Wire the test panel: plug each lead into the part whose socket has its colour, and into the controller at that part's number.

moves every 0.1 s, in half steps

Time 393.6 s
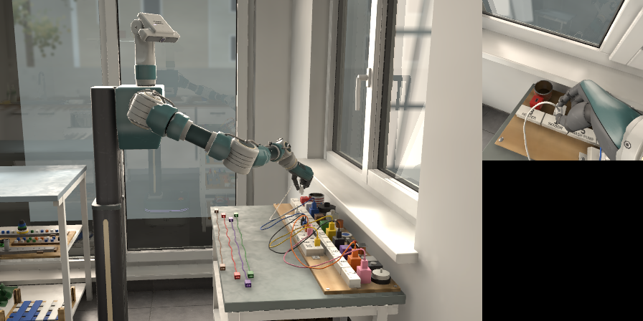C512 R565633738498590543600500504003t513534624i520559625m506545562r490543556l478541551e501581644

R557536519
R535536508
R514524501t507520493
Rt507517494i499482493
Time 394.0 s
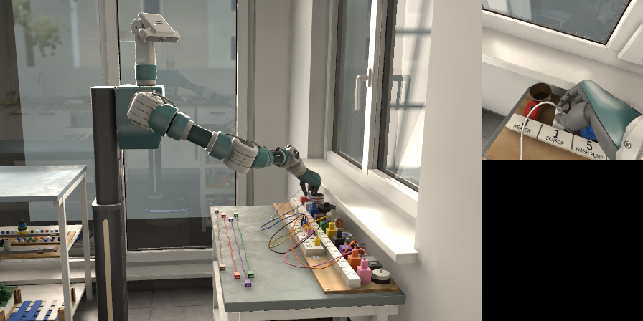C512 R574640740499590543600500504003t514534624i520559625m506545562r490543556l478541551e501581654

Rt506511497i497488496m500501500l500501499
Rt505509498i498491497
Rt502509497
Rt500510497i501491497
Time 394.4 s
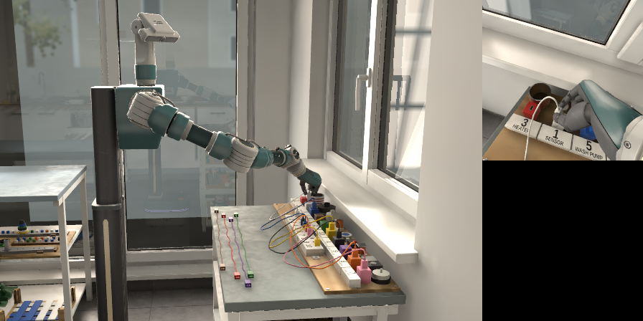C512 R574640740499590543600499503005t519533624i515560626m506545562r490543556l478542550e501582654

R498500500502500500500t499510497
R498502496510498499500
R498506492518494499500t499510497i501490497
R497510490518494499500
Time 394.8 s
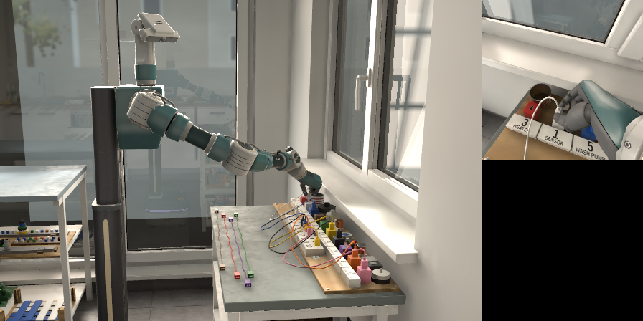C512 R574641739498586550600498506005t517533624i515560626m506545562r490543556l478542550e500583651

R498510494514496499500
R498508498508498500500
R496504502
Rt499509497i502489496
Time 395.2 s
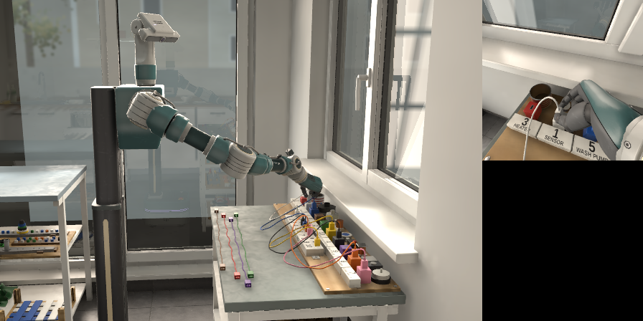C512 R574642739498584555600498507005t517533624i515561626m506545562r490543556l478542550e499585649

hold
hold
hold
R498502500486500499500t500512497i502489497
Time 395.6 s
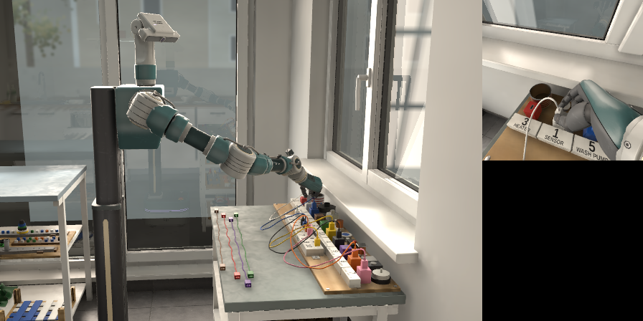C512 R574643738498584554600498507005t516533624i516560625m506545562r490543556l478542550e499585649

R498502500472500496500t500514496i502487496
R498502502466500496500t500517494i503484494
R498504500464500496500t500519493i503480492
R498504500464500498500t500522492i503477491e510472541
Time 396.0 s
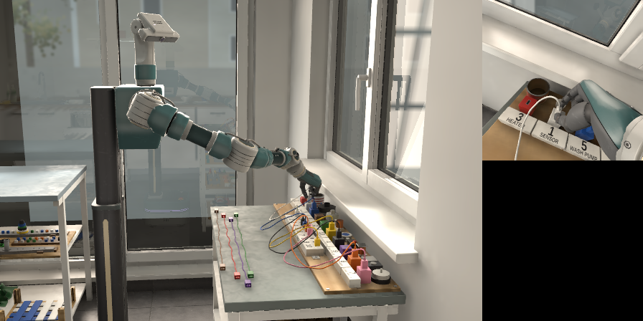C512 R574643738500595532600497509004t517534624i517560625m506545562r490543556l478542550e501581655

R498504498464500498500t500524491i503475489
R500506496464502496500t500526489i504473487
R498504500468500496500t502526489
R496502504480500497500
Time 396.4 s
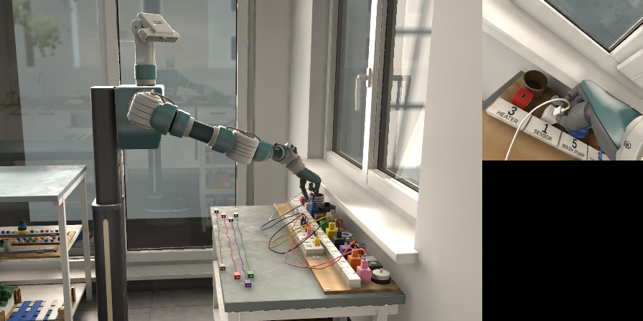C512 R574644737502599511600497509003t512534624i516559625m506545562r490543556l478542550e502577664

R496500504t506527489
R496502502
hold
hold
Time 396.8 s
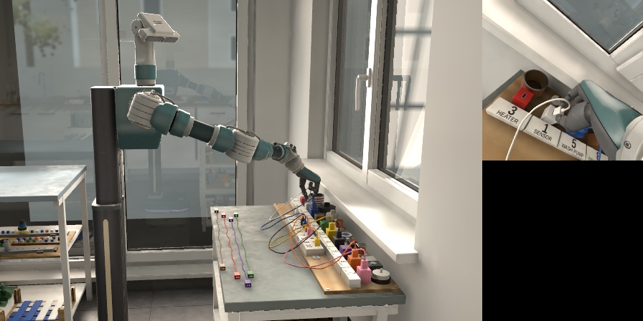C512 R574643738502600508600497509004t513533624i516559625m506545562r490543556l478542550e502576665

hold
R498502502498496500500
R500502502500492500500t505523492i504479492
R500502502502492500500t504519494i503483494
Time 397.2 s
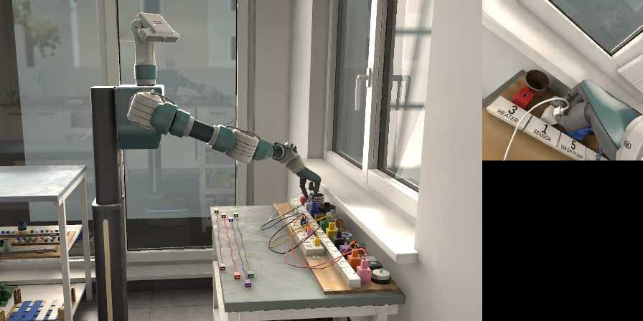C512 R575643738502600508599497512003t513534624i520559625m506545562r490543556l478542550e502576665

R498502502502492502500t504516495i501486495
R496502502504496502500t506513496i498487495
R496502502506502502500t506512497i500488496
R496502504508506502500t504511497i500489496
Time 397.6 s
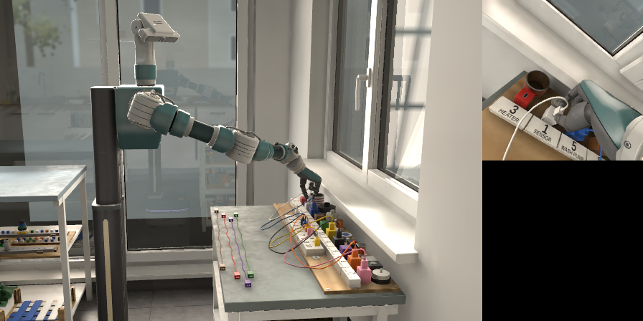C512 R575643738501599511599498513005t515533625i516559625m506545562r490543556l478542550e502576664

R496502504508508502500t502511497i501490497
R496502504506508500500t502511497i502491497
Rt501510497i501491497
hold
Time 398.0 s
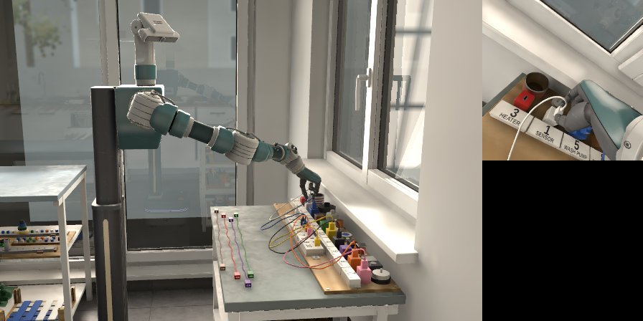C512 R575643738501599514600497509005t515533624i516560625m506545562r490543556l478542550e502577664

R498502502500502500500i501491497
hold
hold
R496504502500506500500t502511497i502489497m500499501l500499501
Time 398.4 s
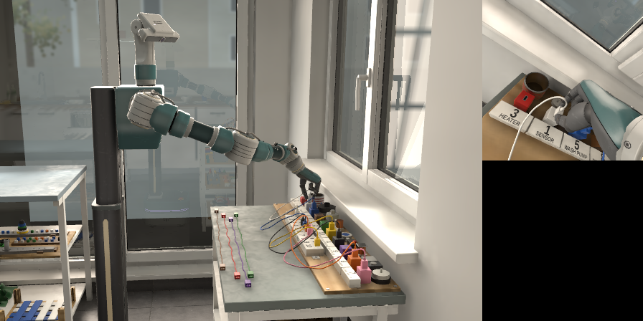C512 R575643738501599514600498508005t515533624i516560625m506545562r490543556l478542550e502577664

R496504502500512498500t503518494i503483494r500500501
R496506502502512498500t503520493i503481492
R496508502502508500500
R496508502500498500500r500500499
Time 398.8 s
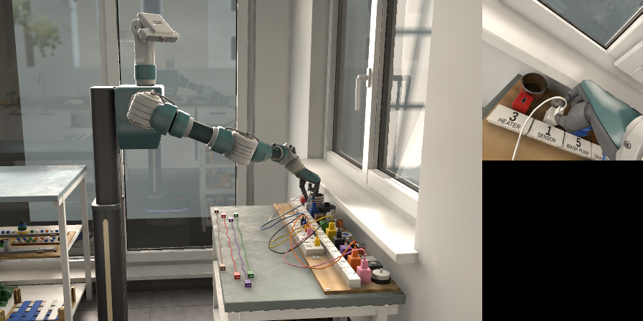C512 R574644738503599514600497501004t515533624i516559625m506544563r490543557l478541551e501578665

R496508502500492500500m500501500
R496508502500500500500
R498510502500512500500e499498516
R496510502500508500500
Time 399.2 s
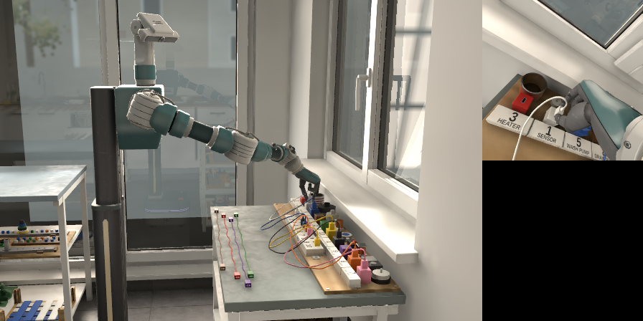C512 R575644738503599514600496500004t515533624i516559625m506545563r490543556l478541551e501577666

R496510502500498500500
R498510500500494500500
hold
R496510502
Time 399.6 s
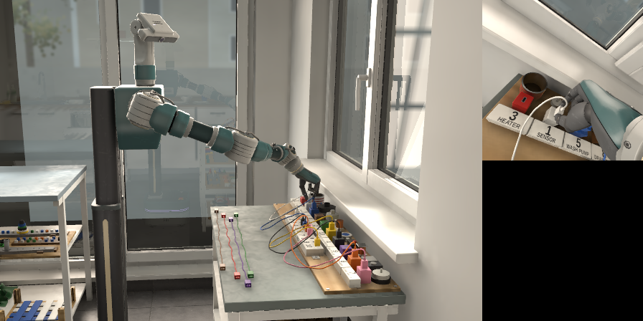C512 R575644738504599514600496502004t515533624i516559625m506545563r490543556l478541551e502577665

hold
hold
R494510502500498502500t503522492i504479491
R492510502t503524491i505477490
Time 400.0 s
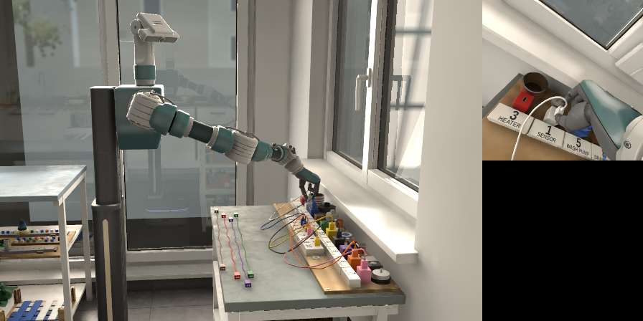C512 R574644738503599514600497503004t515533624i516559625m506545563r490543556l478541551e502577665

R492512502500502500500
R492514500500504500500i505476490
R494514502500498500500t503525491
R496516502500490500500
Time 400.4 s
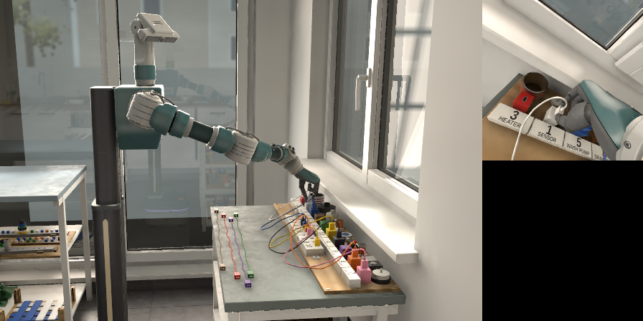C512 R574644739504599514600496503004t514534624i516559625m506545563r490543556l478541551e502577665

R496516500500486502500
R498518500500490502500
R498518500500500500500
R496518500500508500500
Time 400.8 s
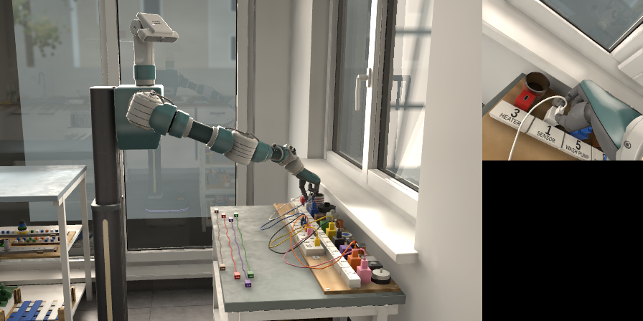C512 R574644739504599514600495507004t514534624i516559625m506545563r490543556l478541551e502577664

R496520500500508502500
R496520500500506502500
hold
hold
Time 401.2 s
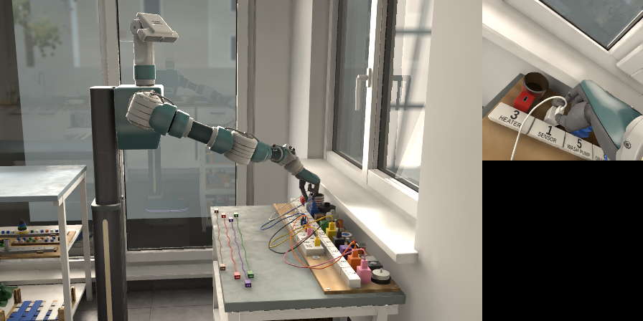C512 R574644739504599514600496504004t514534624i516559625m506545563r490543556l478541551e501578665

R492520498500512502500t504528488i505472487
R492522498500520502500t505533484i507468483
R492522500500512500500t505534484i507467483
R494524500498498500500i506467482
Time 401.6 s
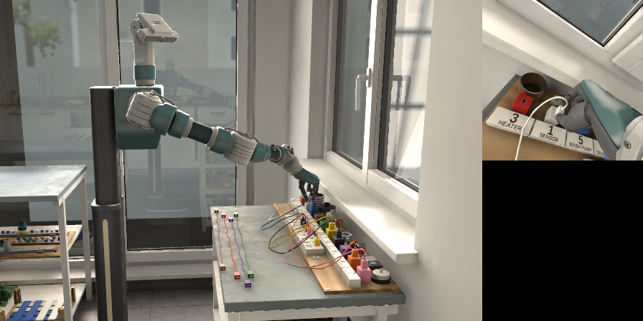C512 R574645739505599514600496496003t513535624i516560625m506545563r490543556l478541551e501578667

R494526498498492502500t506533484
R494528498500494502500
R494530498500500502500
R494530498
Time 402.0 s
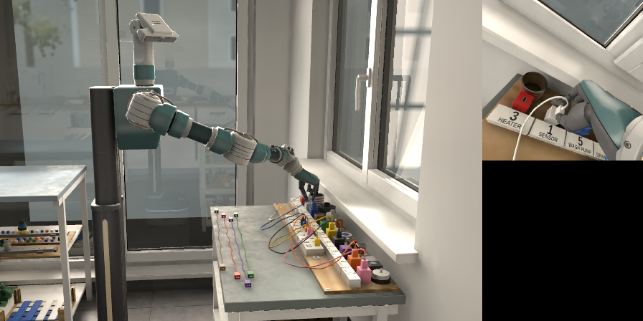C512 R574645738505599514600495499002t513535623i516560625m506545563r490543556l478541551e501579666

R494530500
hold
hold
hold
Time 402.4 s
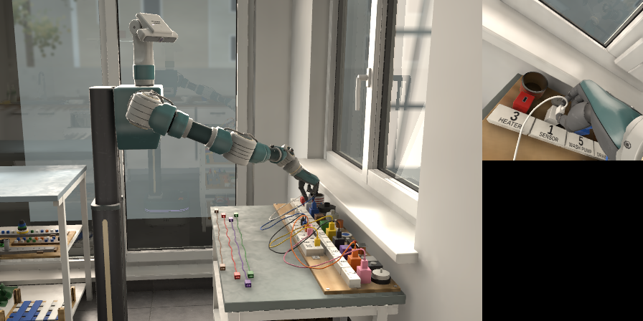C512 R574645739505599514600495499002t513535623i516560625m506545563r490543556l478541551e501579666

R494530498498506502500t507535482i507464480
R494530498500510502500t507536481i507463479
R494532498500504502500
R496524498498494502500
